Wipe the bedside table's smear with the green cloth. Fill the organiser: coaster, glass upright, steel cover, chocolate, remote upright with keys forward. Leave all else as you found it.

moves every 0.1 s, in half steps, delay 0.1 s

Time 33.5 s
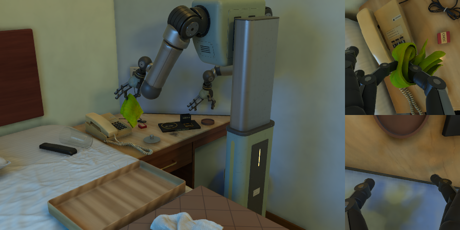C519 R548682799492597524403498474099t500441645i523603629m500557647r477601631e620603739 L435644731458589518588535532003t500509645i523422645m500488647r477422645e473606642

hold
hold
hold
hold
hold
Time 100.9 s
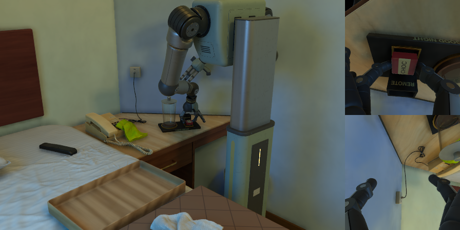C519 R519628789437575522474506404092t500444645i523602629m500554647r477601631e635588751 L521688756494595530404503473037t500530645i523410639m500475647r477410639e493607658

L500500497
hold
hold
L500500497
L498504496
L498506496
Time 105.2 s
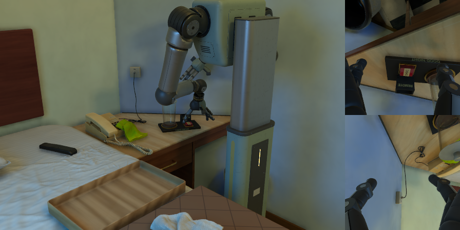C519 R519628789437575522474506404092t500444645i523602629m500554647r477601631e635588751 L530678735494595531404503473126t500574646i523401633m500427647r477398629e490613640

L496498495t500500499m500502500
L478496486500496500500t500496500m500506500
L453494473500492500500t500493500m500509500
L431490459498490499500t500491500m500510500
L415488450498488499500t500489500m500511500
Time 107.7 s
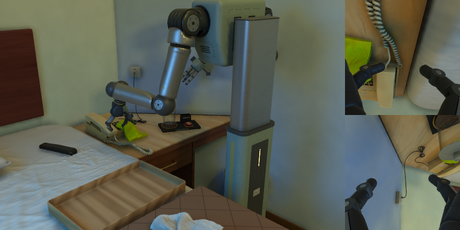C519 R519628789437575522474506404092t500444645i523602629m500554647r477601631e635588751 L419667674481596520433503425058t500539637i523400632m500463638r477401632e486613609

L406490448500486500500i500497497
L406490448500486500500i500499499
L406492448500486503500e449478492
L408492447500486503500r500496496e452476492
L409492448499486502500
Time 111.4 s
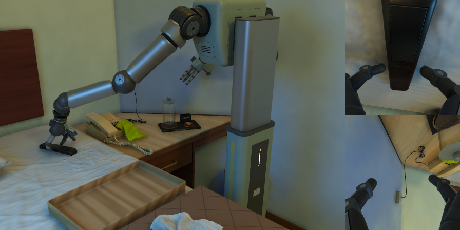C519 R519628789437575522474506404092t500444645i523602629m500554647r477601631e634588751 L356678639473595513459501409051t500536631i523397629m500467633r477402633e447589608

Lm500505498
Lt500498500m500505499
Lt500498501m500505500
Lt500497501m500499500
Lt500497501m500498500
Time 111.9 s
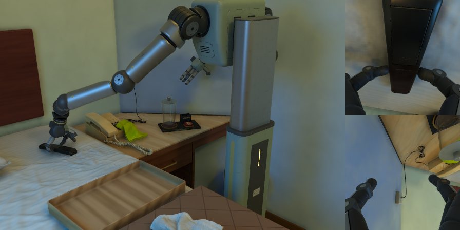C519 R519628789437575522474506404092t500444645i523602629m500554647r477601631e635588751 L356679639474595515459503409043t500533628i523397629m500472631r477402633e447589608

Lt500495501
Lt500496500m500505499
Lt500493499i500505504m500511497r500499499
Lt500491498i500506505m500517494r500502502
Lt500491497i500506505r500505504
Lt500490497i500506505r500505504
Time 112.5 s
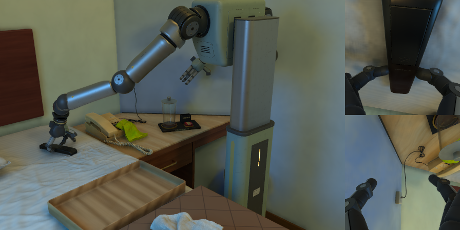C519 R519628789437575522474506404092t500444645i523602629m500554647r477601631e635588751 L356679640474595515459504409039t500529628i523399630m500473630r477404635e447589608

Li500506505r500505504
Li500506505r500504503
Lr500503502
hold
L504500501
L504484501i500506505r500502501
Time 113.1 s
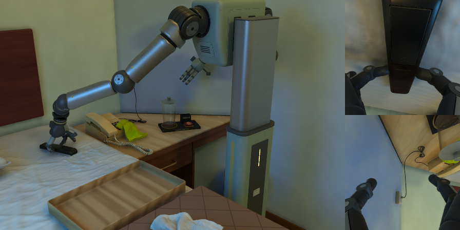C519 R519628789437575522474506404092t500444645i523602629m500554647r477601631e635588751 L356679640475596516459504409039t500529628i523400631m500472630r477411640e447589609

L503464500e512510491
L501450498i500506505m500515494r500503501
L504448498t500493498i500507505m500510496r500504502
L503446500t500494498m500509497r500504502
L503456500t500493498i500505504m500510496r500506503
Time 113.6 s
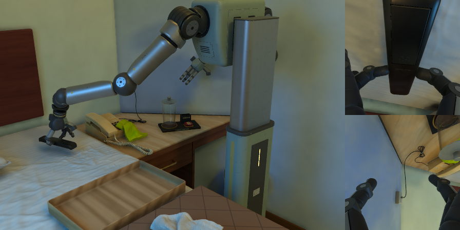C519 R519628788437575522474506404092t500444645i523602629m500554647r477601631e635588751 L356668640474595515459503409039t500529629i523409639m500472631r477415642e449590605

L500472500i500505503m500512495
L503490500t500491497i500504502m500514495r500504502
Li500501500m500515494r500503501
Lr500503501
Li500494496
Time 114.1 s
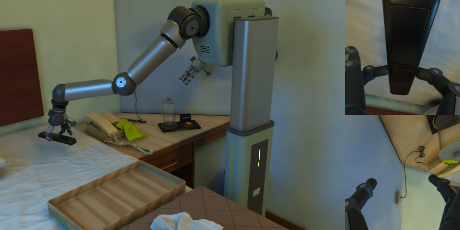C519 R519628789437575522474506404092t500444645i523602629m500554647r477601631e635588751 L356665640474596515459503409039t500529629i523417644m500472631r477422645e449590605

R500498497
R490496490496498502500
R475494479491498506500
R463492470487498508500e473502513
R450488460483498510500e467496521
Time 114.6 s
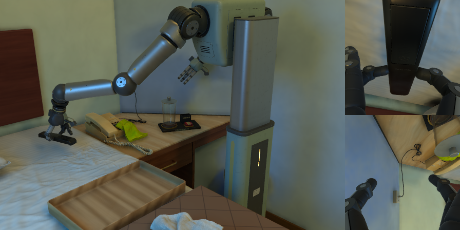C519 R513627784434574516475500403092t500444645i523602629m500554647r477601631e631589752 L356665640474596515459503409039t500529629i523417643m500472631r477423645e449590605

R441482452478498509500e458494523
R432478440474496511500e449494525
R427476431471494509500e443490527
R425474420470494507500e436486530
R427470414466492505500e433478533
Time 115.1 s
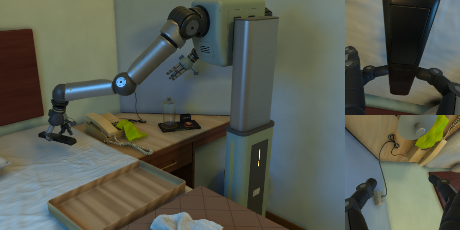C519 R494621767428570497480475405092t500444645i523602629m500554647r477601631e618586759 L356665640474596515459503409039t500529629i523417643m500472631r477423645e449590605

R432470410466492499500e429472535
R437470406466490495500e424464536
R447472406467490491500e422458535
R459476407468492486500e425452531
R470482416471494481500e426444530
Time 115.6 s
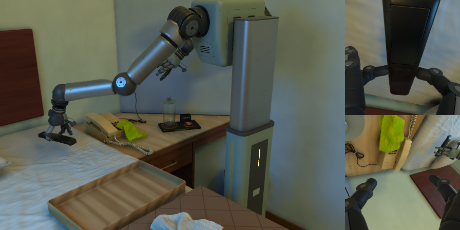C519 R477614742434569470484448416092t500444645i523602629m500554647r477601631e598576768 L356665640474596515459503409039t500529629i523417643m500472631r477423645e449590605

R481486424476494475500e425436527
R492492434481496471500e429432522
R501498448485500469500e435430517
R509502462488502469500e442428514 L503496500
R515504476491506468500e447428511
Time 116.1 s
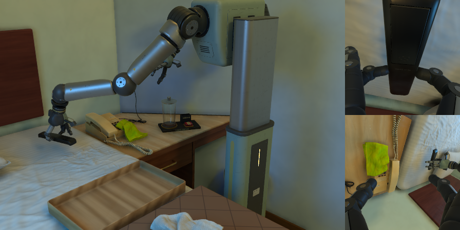C519 R475613725453577457470440426092t500444645i523602629m500554647r477601631e581558774 L356665640474596515459503409039t500529629i523417643m500472631r477423645e449590605

R520506487497508468500e451428506
R521504498500510470500e456432502
R521504505501510471500e460442497
R520504510503510475500e468446496
R518502513503510480500e471452496
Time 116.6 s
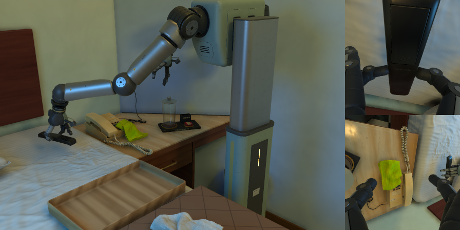C519 R479615725471587460448450430092t500444645i523602629m500554647r477601631e571541775 L356665640474596515459503409039t500529629i523417643m500472631r477423645e449590605

R515500513502510484500e481462496
R513500512503508490500e484472498
R510498507503504492500
R506498502
hold
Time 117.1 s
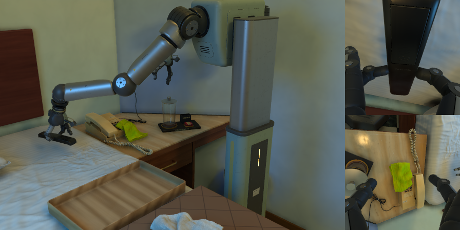C519 R482615727478590463440457433092t500444645i523602629m500554647r477601631e568534774 L356665640474596515459503409039t500529629i523417643m500472631r477423645e449590605

hold
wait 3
R506498502
hold
hold
hold
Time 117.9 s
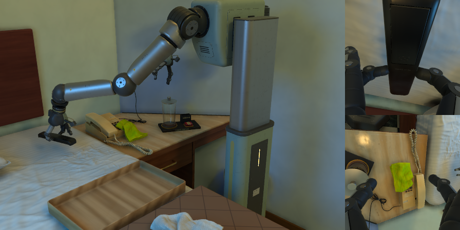C519 R482616728478590463440457432092t500444645i523602629m500554647r477601631e568534774 L356665640474596515459503409039t500529629i523417643m500472631r477423645e449590605

Rt500503500m500497500r500502498
Rt500507500m500494500
Rt500510500m500490500
Rt500505501m500499500r500502498
Rt500504501i500498501m500492500r500501499
Rt500496500i500500499m500499500r500502498
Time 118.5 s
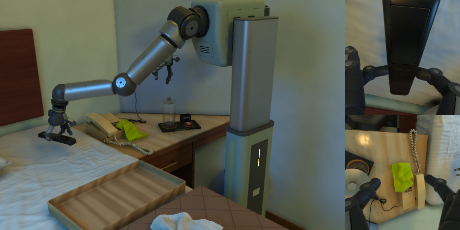C519 R482616728478590463440457432078t500452645i523602630m500547647r477600631e568534774 L356665640474596515459503409039t500529629i523417643m500472631r477423645e449590605

Rt500499500i500501499m500496500
Rt500502500m500497500
Rt500505500
hold
Rt500504500
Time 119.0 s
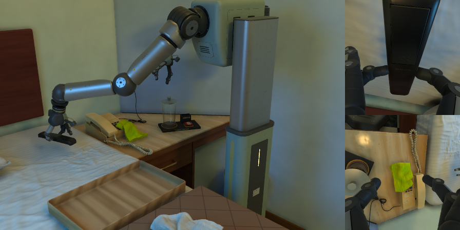C519 R482616728478590463440457432071t500454645i523603629m500542647r477600632e568534774 L356665640474596515459503409039t500529629i523417643m500472631r477423645e449590605

hold
Rt500503499i500499501m500492499
Rt500511499i500495504m500480497r500499500
Rt500501500i500500501m500501500r500503497 Lt500491496m500515495
Rt500499500
Rr500504497 L514492508502502504500
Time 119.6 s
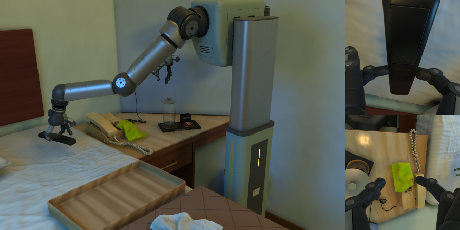C519 R482616728478590463440457432060t500459645i523601630m500536647r477598633e568534774 L356665640474596515459503409039t500529628i523417643m500472631r477423645e449590605

Rr500504496 L536486522506506509500
Rr500504496 L561480538511512516500
L580472549518518523500e591556458
L591470555520520527500e603554454
L593468556520518527500e604544457
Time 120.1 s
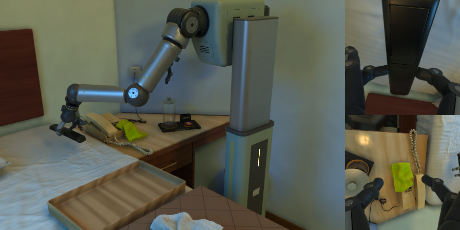C519 R482616728478590463440457432067t500457645i523602629m500541647r477602629e568534774 L372659650461588529448505415039t500529628i523417643m500472631r477423645e468602595

L593468559520520527500e601534460
L592470561520520527500e603526464
L590470559519518529500e604520470
L590470557519516531500e605514476
L592474558519516531500e606510484
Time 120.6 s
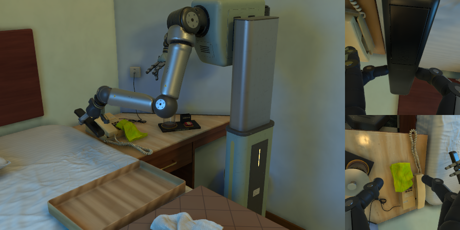C519 R482616728478590463440457432067t500457645i523602629m500541647r477603629e568534774 L395651666447569550433503425039t500529628i523417643m500472631r477423645e497609585

L593480559518516533500e606508494
L595486560517514535500e604504504
L593494559517512535500e599500514
L595496560518512536500e595498523
L593496559517510537500
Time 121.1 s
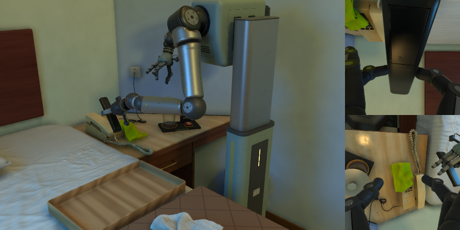C519 R482616728478590463440457432067t500457645i523602629m500541647r477603629e568534774 L420648683437542566425491434039t500529628i523417643m500472631r477423645e525610587

L593498559515508536500
R503498500 L592498561515508536500
L592498561515508536500
L590498559515508536500
L592498561517506537500
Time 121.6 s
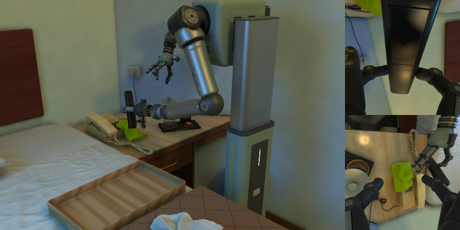C519 R482616728478590463440457432067t500457645i523602629m500541647r477603629e568534774 L444647699433510574426474437039t500528628i523417643m500472631r477423645e539608593

L592498561517504537500e516506542
L589496558515504536500e508510546
L587496557515504536500e492514544
L574498547515502531500e477516535
L557498537511502523500e474514528
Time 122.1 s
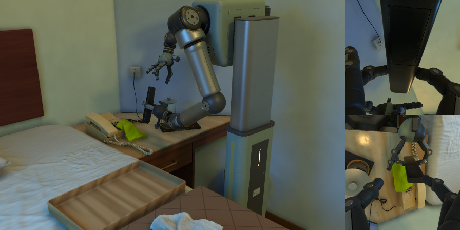C519 R482616728478590463440457432067t500457645i523602629m500541647r477603629e568534774 L468647715437478575436460435039t500528628i523417643m500472631r477423645e540611604

L533498522507502515500t500492497m500513495
L516496509m500515495
Lt500491496m500515494
hold
hold
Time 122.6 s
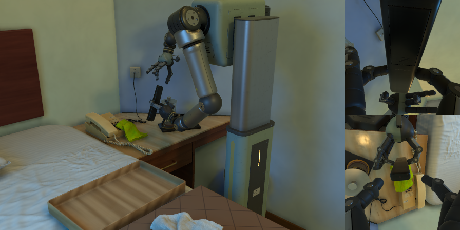C519 R482616728478590463440457432067t500457645i523602629m500541647r477603629e568534774 L472646718440472575438458434039t500528628i523417643m500472631r477423645e538612607

L500500497
hold
R500498497
hold
hold
hold
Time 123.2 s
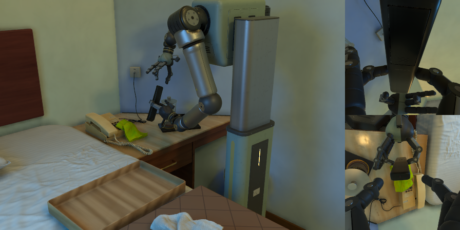C519 R482616728478590463440457432067t500457645i523602629m500541647r477603629e568534774 L472647718440472575438458434039t500528628i523417643m500472631r477423645e538612606

R494518498500500497500
R487536498t500502500m500498500
R484544495498498496500t500501500m500499500
R483540493500498497500t500505500i500499501m500493500r500498502
R487538488t500501500i500501500m500499500r500500501
R491532488t500501500m500499500
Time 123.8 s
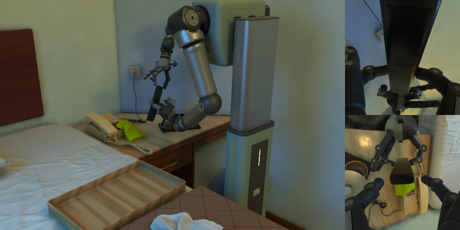C519 R478625727481590462439458432062t500459645i523602630m500538647r477602629e561540770 L472647718440472575438458434039t500528628i523417643m500472631r477423645e538612606

R496518492500500500500t500507500i500498502m500491499r500498502
R500504497t500501500i500499500m500499500r500499500
Rt500503500m500495500
Ri500502498m500499500r500502498
Rt500505500m500495500
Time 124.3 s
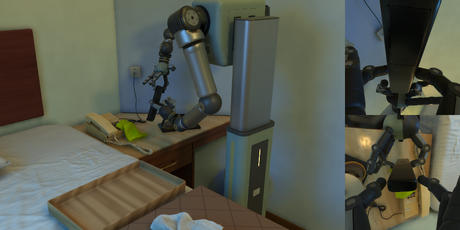C519 R477629726481590462439459432055t500462645i523599632m500534647r477599633e560541770 L472647718440472575438458434039t500528628i523417643m500472631r477423645e538612606

Rm500495500
Rt500505500m500495500
Rt500505500m500495500
Rt500505500m500499500
Rt500501500
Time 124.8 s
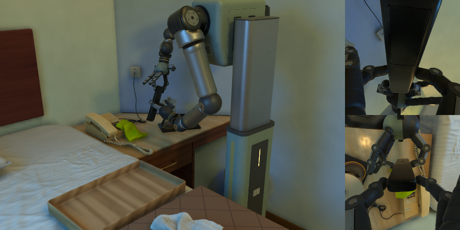C519 R477629726481590462439459432044t500467645i523600632m500529647r477600632e560541770 L472647718440472575438458434039t500528628i523416643m500472631r477423645e538612606

Rt500505499i500502498m500491498r500502498
Rt500509498i500498501m500483496r500499501
Rt500513497i500495504m500478494r500495504
Ri500494505r500493505
Rt500514497i500495504m500479494r500493505
Ri500497502r500493505
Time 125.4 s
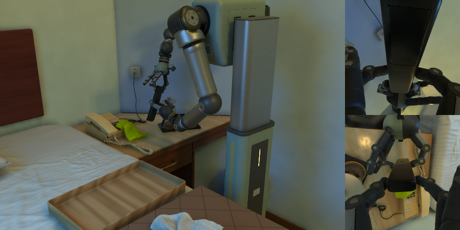C519 R477629726481590462439458432041t500468645i523593637m500528647r477594636e560541770 L472647718440472575438458434039t500528628i523416643m500472631r477423645e538612606

Ri500497502r500493504
Rr500493504
Ri500498502 Lt500493498i500496497m500512496
Ri500497502r500495503 Lt500498499i500498499m500504499
Ri500498501r500495503 Lt500501500i500499500m500500501
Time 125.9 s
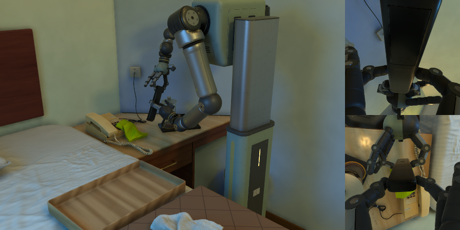C519 R477629726481590462439458432041t500469645i523590640m500528647r477585642e560541770 L472647718440472575438458434039t500528628i523417644m500472631r477423645e538612606

Lm500499500
Lt500501500
Lt500501500m500500499
Lt500504500i500497498m500498499r500495498
Lt500508505i500492495m500494504r500489494
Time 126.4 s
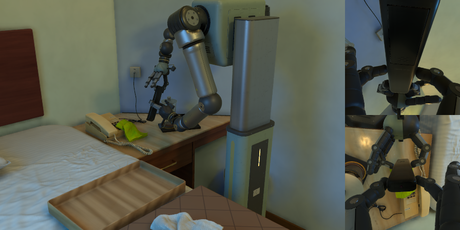C519 R477629726481590462439459432041t500469645i523583644m500528647r477580644e560541770 L472647718440472575438458434043t500530628i523416643m500469631r477423645e538612606

Lt500508508i500487491m500491509r500486492
Li500487491r500486492
Li500490492m500498504r500488492
Li500493494r500489492
Li500496497m500502499r500494495
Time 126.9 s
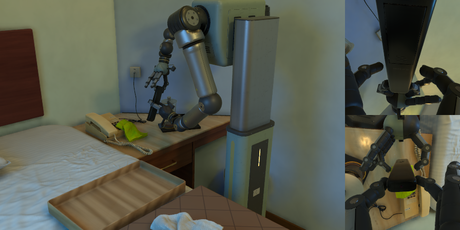C519 R477629726481590462439459432041t500469645i523583644m500528647r477580645e560541770 L472647718440472575438458434060t500539636i523403634m500460639r477404635e538612606

Li500496496r500496497
Lt500501500i500497497r500496497
hold
hold
Lr500498498
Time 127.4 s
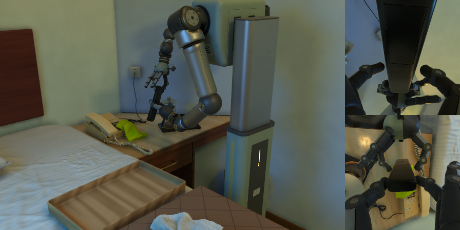C519 R477629726481590462439459432041t500469645i523583644m500528647r477580645e560541770 L472647718440472575438458434059t500539637i523398630m500462638r477399631e538612606

hold
L500498497
hold
hold
L501500498
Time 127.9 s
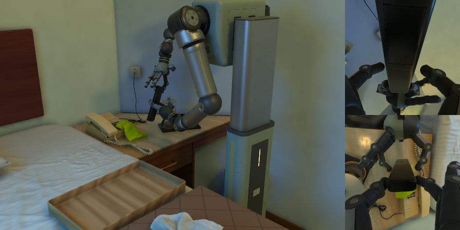C519 R477629726481590462439459432041t500469645i523583644m500528647r477580645e560541770 L472647718440472575438458434059t500540637i523398629m500462638r477399631e538612606

hold
L502498497
L516498485
L530500470t500502502m500498502
L536500452t500505506m500495507
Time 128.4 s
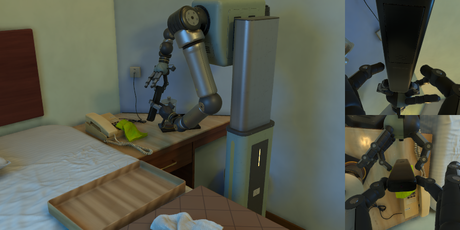C519 R477629726481590462439459432041t500469645i523583644m500528647r477580645e560541770 L474647716440472575438458434060t500540637i523398629m500462638r477399631e540611604

R503494500502498501500 L527496440t500508508m500492508
R510482507505488504500 L496494432t500508506m500492506
R517468515510474507500 L462492430
R522454524516462512500 L448492432
R529444529519452514500 L451492439
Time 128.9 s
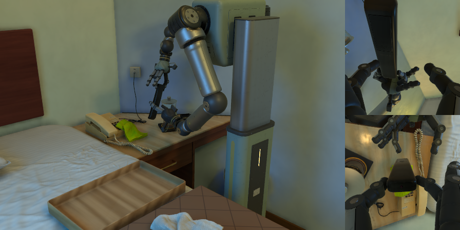C519 R480624728482592464450460423041t500469645i523583644m500528647r477580645e562535771 L473646700440472575438458434080t500550645i523398629m500452647r477399631e540607591

R533438532520448513500e519432511 L463492453
R535436533520448513500e523430509 L475494467
R533438532520448513500e524432505 L487496483
R532438534519448511500 L496498495
R532444531518448509500
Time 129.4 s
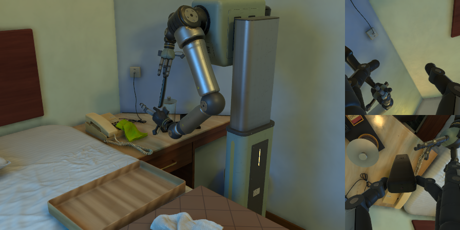C519 R488608738485596475498474403041t500469645i523583644m500528647r477580645e569517773 L465644690440472575438458434080t500550645i523398629m500452647r477399631e538606586

R532448531520448507500
R532454531518446506500
R532458531518444506500
R532464531518446503500
R532472531518446503500
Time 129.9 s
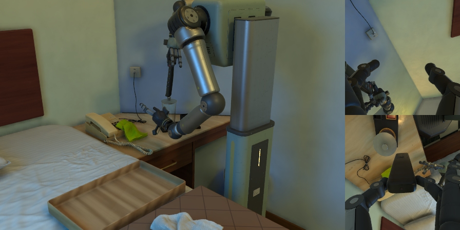C519 R496596747488598485547492412041t500469645i523583644m500528647r477580645e575505773 L465645691440472575438458434080t500550645i523398629m500452647r477399631e538606586

R532482534516444502500e516462492
R533492532517444500500
R532500531517446497500
R530506530515446496500
R530510530515444496500
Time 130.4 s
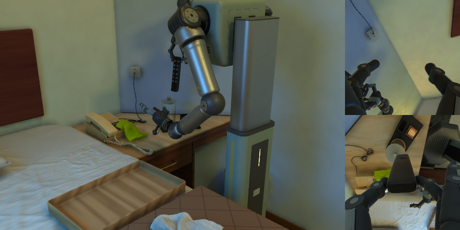C519 R505594756493600496584504446041t500469645i523583644m500528647r477580645e579497771 L465645691440472575438458434080t500550645i523398629m500452647r477399631e538606586

R532514531516444499500
R533528532515444496500
R535546531516444495500
R532568531515446493500e494518505
R529586529513450492500e487528508
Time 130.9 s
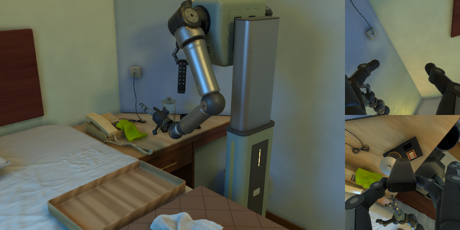C519 R513602765496600508600504497041t500469645i523583644m500528647r477580645e581498772 L465644691440472575438458434080t500550645i523398629m500452647r477399631e538606586

R523588522510458493500e488542513
R518580516508468496500e496560519
R511566508504482498500e500568520
R507554500e503564517
R501540496
